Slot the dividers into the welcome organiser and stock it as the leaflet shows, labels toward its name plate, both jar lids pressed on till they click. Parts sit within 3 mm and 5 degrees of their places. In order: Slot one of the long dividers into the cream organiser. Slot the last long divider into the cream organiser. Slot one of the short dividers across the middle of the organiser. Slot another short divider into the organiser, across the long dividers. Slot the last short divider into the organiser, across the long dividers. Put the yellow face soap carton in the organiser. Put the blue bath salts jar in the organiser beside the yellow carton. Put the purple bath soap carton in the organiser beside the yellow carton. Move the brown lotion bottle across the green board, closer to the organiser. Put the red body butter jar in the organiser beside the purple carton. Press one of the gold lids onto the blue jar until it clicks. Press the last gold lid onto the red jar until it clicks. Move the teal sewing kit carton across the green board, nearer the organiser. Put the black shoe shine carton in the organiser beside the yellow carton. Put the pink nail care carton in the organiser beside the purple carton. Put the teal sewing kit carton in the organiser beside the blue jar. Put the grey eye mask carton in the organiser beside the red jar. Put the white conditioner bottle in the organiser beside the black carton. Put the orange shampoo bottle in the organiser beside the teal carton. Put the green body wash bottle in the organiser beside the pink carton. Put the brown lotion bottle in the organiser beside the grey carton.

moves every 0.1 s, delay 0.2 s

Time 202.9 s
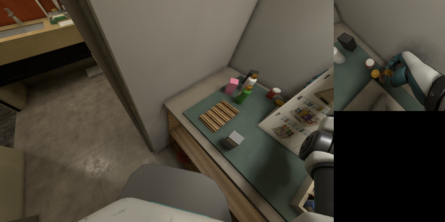C556 R657593340473596500558517580018t515529624i523561625m506563624r490543556l478542551e609580268

R483455511501500499500
R473456518
R467461521502500498500
R460468521504501499500
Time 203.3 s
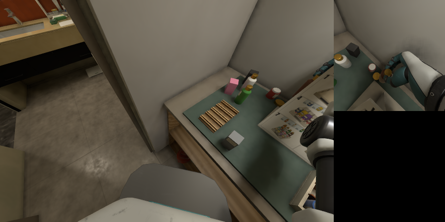C556 R653577343473596501558516580018t515529624i523561625m506563624r490543556l478542551e606572275

R455476516506503499500
R452489508508504501500
R449500499510504502500
R450510492511505504500
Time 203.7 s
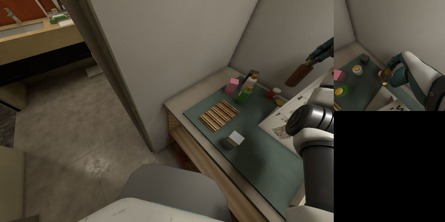C556 R638566351475597507561510579018t515529624i523561625m506563624r490543556l478542551e599570282

R453515488512505504500
R463515488510504504500
R472513489508503503500
R484507493
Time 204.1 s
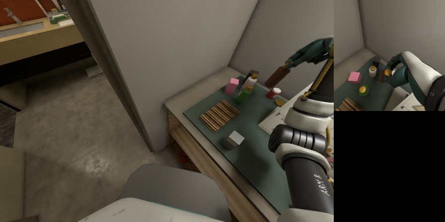C556 R619570349473593524566500575018t515529624i523561625m506563624r490543556l478542551e596588277

hold
hold
hold
hold
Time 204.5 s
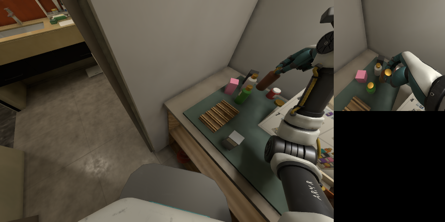C556 R614573347471591529567498574018t515529624i523561625m506563624r490543556l478542551e595596272

hold
hold
R499497500
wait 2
R499498499
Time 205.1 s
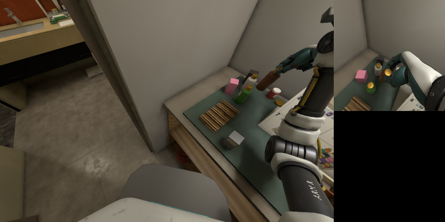C556 R614573347471591529567498574018t515529624i523561625m506563624r490543556l478542551e595596272

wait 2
R499497499
R499492499501500500500e501495498
R498485499e500488497
R498478498e498480497
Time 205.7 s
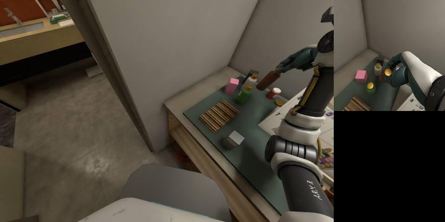C556 R614573347471591529567498574018t515529624i523561625m506563624r490543556l478542551e595596272

R498475498e497476497
R499471498e496472499
R499470499e496471500
R499473500e497473499
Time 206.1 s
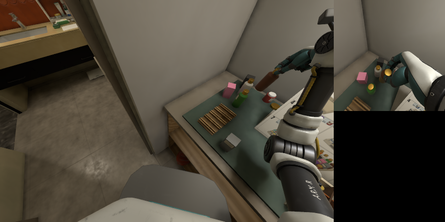C554 R615573350471591530567498574018t515529624i523561625m506563624r490543556l478542551e595595274

R498476500e497476497
R498477499e497476497
R499476499e498476497
R499477499e498477497
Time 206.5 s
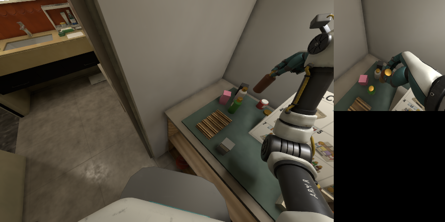C552 R616572354471591529567498574018t515529624i523561625m506563624r490543556l478542551e594594278

R499478499e498478497
R499477499e498477497
R499478500e498477497
R498477500e498477497
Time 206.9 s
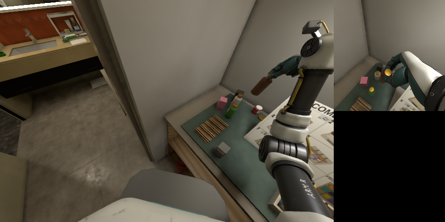C551 R616573357471591529567498574018t515529624i523561625m506563624r490543556l478542551e593593281

R498477499e499477497
R498476499e499477497
R499477499t500518495i499492498m499491497e499477498
R499479500e499478498
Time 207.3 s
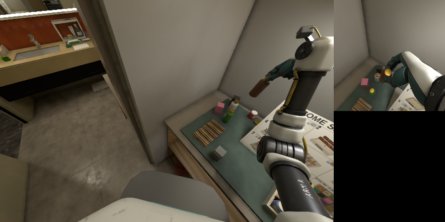C550 R617574359471591529567498574018t515529624i523561625m506563624r490543556l478542551e593595283

R499479499e500479497
R498478499e500478498
R498478499e500478498
R498481499e500480497
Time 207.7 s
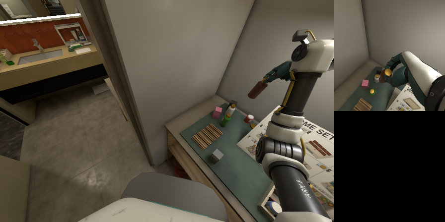C549 R617575361471591529567498574017t514530624i524562626m505563625r490543556l478542551e593595284

R499486499e501484495
R499492499
R499497499
hold
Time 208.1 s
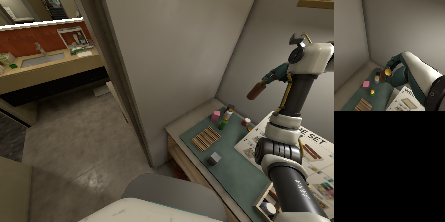C548 R617576362471591529567498574017t514530624i524562626m505563625r490543556l478542551e592596284

hold
hold
Rt502516495i499491497m500490495
B502502501
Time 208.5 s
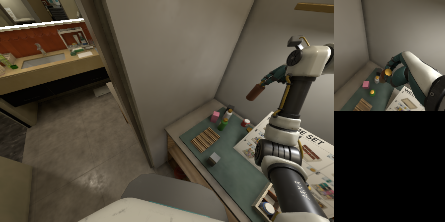C548 R617577362471591529567498574017t514530624i524562626m505563625r490543556l478542551e592596284

B508509507
B518520514
B528531522
R493499509499500499500 B534538526
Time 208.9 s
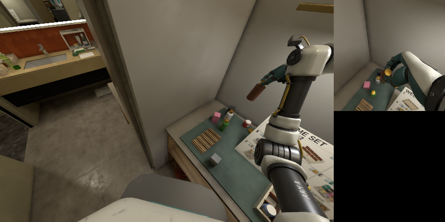C548 R617577363470591530568498574017t515530624i525561625m505563625r490543556l478542551e590596287

R495499507 B536541528
B533537526
B526529521
B517519513
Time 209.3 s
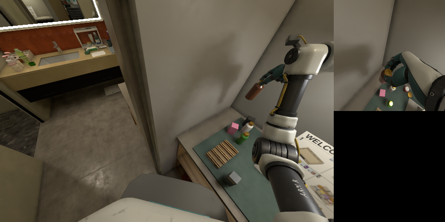C549 R616577362471591529567498574017t515530624i525561625m505563625r490543556l478542551e593596280

hold
hold
hold
hold
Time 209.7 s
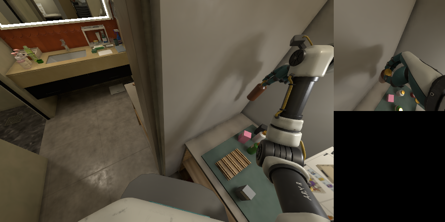C549 R618577361472591529568497574017t515530624i525561625m505563625r490543556l478542551e594596282

hold
hold
hold
hold
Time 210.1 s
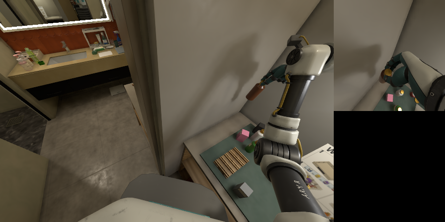C548 R617577363471591529568498574017t515530624i525561625m505563625r490543556l478542551e592596284

Rt502517495i497491497m501491496
hold
hold
R501506491499505500500
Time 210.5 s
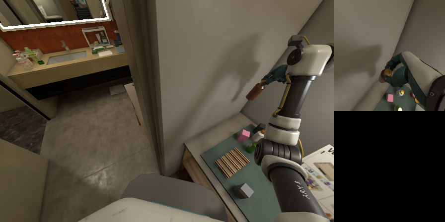C548 R618577362471591529568498574017t515530624i524561625m506563625r490543556l478542551e592596284

R505515480498510499500
R509525468497515499500
R512529461497518499500
R512533457496520500500
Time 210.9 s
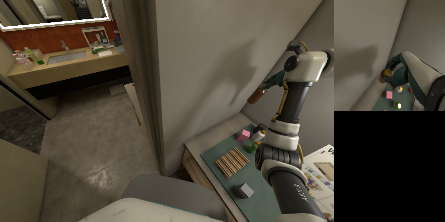C548 R619581357474592530574498568017t515530624i523561625m506563625r490543556l478542551e593599281

R511534456496520500500
R510534457497521501500
R509534457497521501500
R507533456497521501500
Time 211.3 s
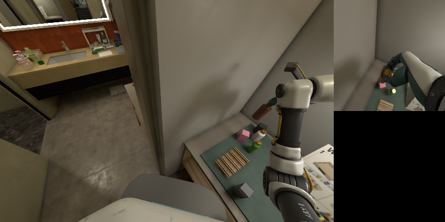C548 R625597339484593532591501542017t515530624i523561625m506563625r490543556l478542551e598612260

R506533455497521501500
R504533454498522502500
R503533454499522502500
R501532455499522503500
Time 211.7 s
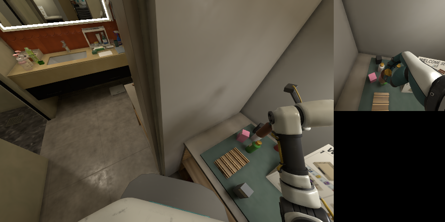C548 R629610324491594533598503517017t515530624i523561625m506563625r490543556l478542551e602615245

R500533455499522503500
R499534457500521502500
R499536460500520502500
R499540467500517502500
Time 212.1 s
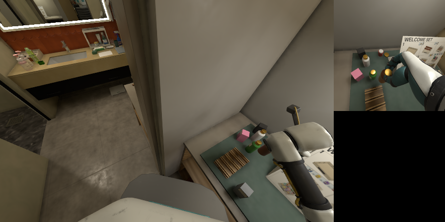C548 R630624306498594534599507487017t515530624i523561625m506563625r490543556l478542551e609611222

R499542475500513502500
R499538487
R498529496
R498517501499500500500
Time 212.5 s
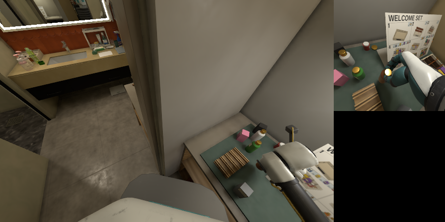C548 R631640293503594534594509466017t515530624i523561625m506563625r490543556l478542551e609607207

hold
hold
hold
hold
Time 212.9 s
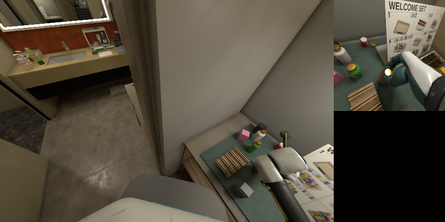C548 R631646293503594534594509466017t515530624i523561625m506563625r490543556l478542551e602615206

hold
R499498502
R499498503
hold
R498499502
hold
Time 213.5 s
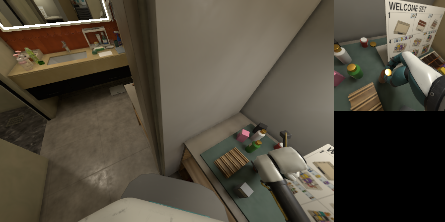C548 R631646293503594534594509466017t515530624i523561625m506563625r490543556l478542551e601615207

hold
R499503501500501499500
R499508501499501498500
R498510501
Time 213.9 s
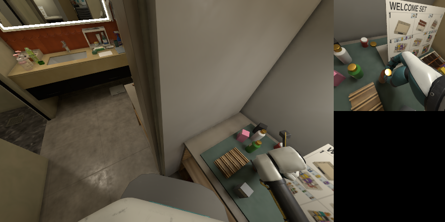C548 R631646293503594534594509466017t515530624i523561625m506563625r490543556l478542551e600617207

R498508501
R499503502500500499500
R499500501
hold
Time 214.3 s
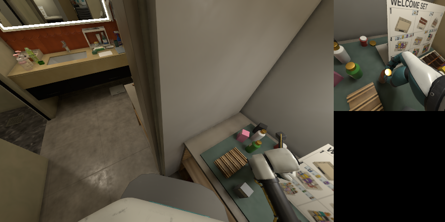C548 R631650293505594533593507465017t515530624i523561625m506563625r490543556l478542551e595620208

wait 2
R499499501t501513496i499493497m500494497
Rt500504499i500498499m500498499
Rt500499500i500501500m500501500
Rt500497500i500503500m500503500
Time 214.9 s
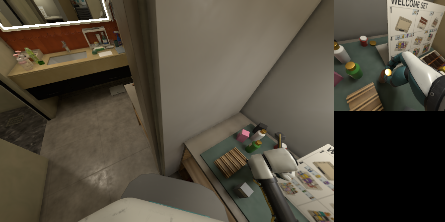C548 R631650293505594533593507465018t515530624i524561625m506563624r490543556l478542551e594621208

Rt500495500i499505500m500505500
Rt500484500i500519500m500518501r500498504l501498503
Rt500484500i500519500r500499504l500499503
Ri500513500r500498507l500498505
Rl500499503
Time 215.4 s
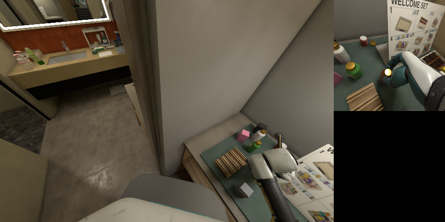C548 R631650293505594533593507465034t515522625i523570626m506571625r490542557l479541552e594621208

Rt500499500r500500503
Rr500500502l500500502
Rr500500502
hold
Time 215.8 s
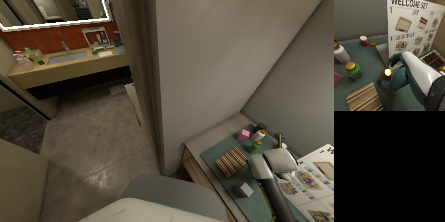C548 R631650293505594533593507465057t515511624i523583626m506583626r490540565l478540558e594621208

Rr500500501l501500501
Rr500500501
Rl501500501
R499497501
R498490501
R500482503
R507479513498499500500
R516481526495499500500
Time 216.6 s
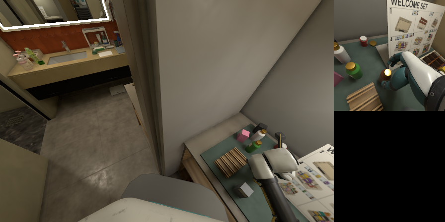C548 R631649293505594533593507465057t515511624i523583626m506583626r490540566l479540559e595621208

R525488538492498500500
R531493544491497501500
R536498544490495500500
R540502541490494500500
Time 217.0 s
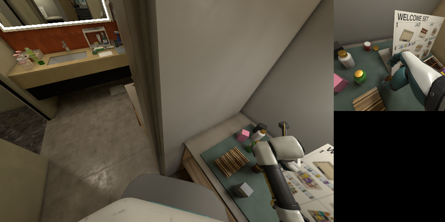C548 R637643302505596527594505466057t515511624i523583626m506583626r490540566l479540559e596622223

R542507534490492500500
R545511529490491500500
R546516522492489499500
R548520517493487499500
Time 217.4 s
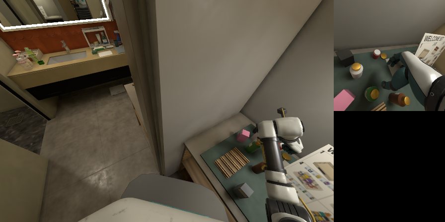C548 R652644317501599514596502473057t515511624i523583626m506583626r490540566l479540559e595620246

R547524510494487499500
R544524506496487499500
R535521502498489499500
R526515500499492499500
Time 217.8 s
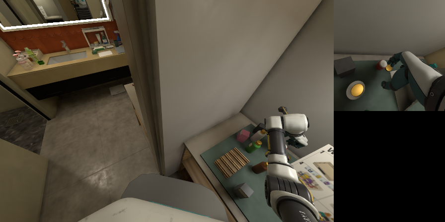C548 R671652325499600503599501489057t515511624i523583626m506583626r490540566l479540559e598612261

R514508498
R505501498500498498500
hold
hold
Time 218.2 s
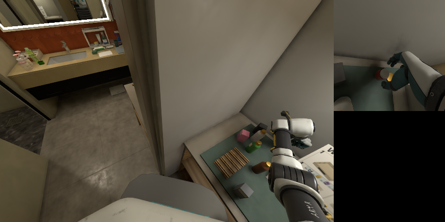C548 R682659326499600500600501501057t515511624i523583626m506583626r490540566l479540559e600605267

hold
hold
hold
R498498497
hold
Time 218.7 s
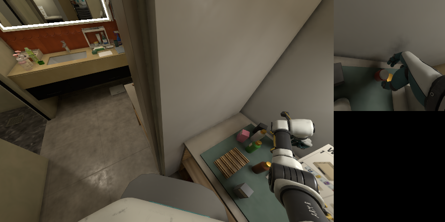C548 R682659325500600500600500502057t515511624i523583626m506583626r490540566l479540559e600606267

hold
hold
R499505498
R499513498
R498517499
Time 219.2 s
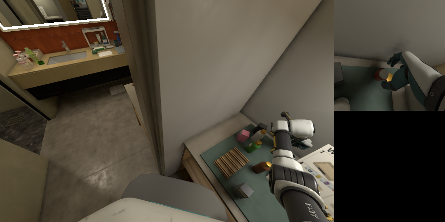C548 R682659325500600500600500501057t515511624i523583626m506583626r490540566l479540559e600606266

R498514500500500500500
R498508499
hold
hold
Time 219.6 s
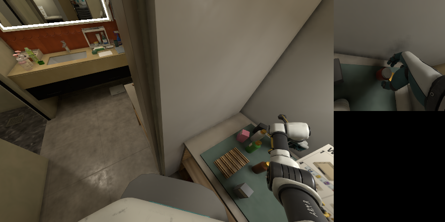C548 R682665325500600500600500501057t515511624i523583626m506583626r490540566l479540559e599606268

hold
hold
Rt500505500i500495500m500495500
hold
Rt500505500i500495500m500495500
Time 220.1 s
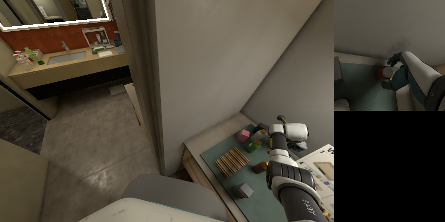C548 R682666325500600500600500501055t515512624i523582626m506581626r490540566l479540559e599606269

Rt500504500i500495500m500494500
Rt500504500i500495500m500494500
Rt500504500i500495500m500494500
Rt500504500i500494500m500494500
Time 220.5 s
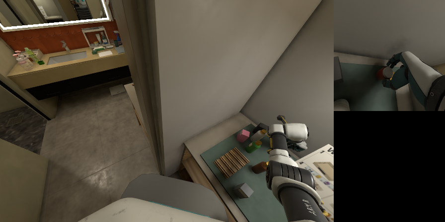C548 R682666325500600500600500501043t515517624i523576626m506575626r490540566l479540559e599605269

Rt500499500i500494500m500499500
Rt500503499i500499499m500498499
Rt501509498i500498499m500496498r500500498l500500499
Rt501512498r500500497l500500497
Rt501508499
